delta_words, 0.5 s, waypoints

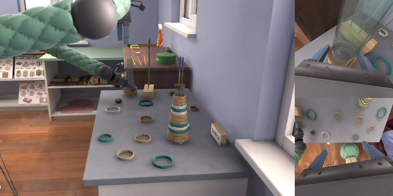R -105 161 1230, 0 100 0, 31 0 -95, 110. L -105 515 1677, 67 57 47, 58 0 -82, 87. Base. Camera 574, 0 33 94, 100 0 0

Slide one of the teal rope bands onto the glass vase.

R right 0 tipaway 0 L down 4 away 1 open 17 B500500500
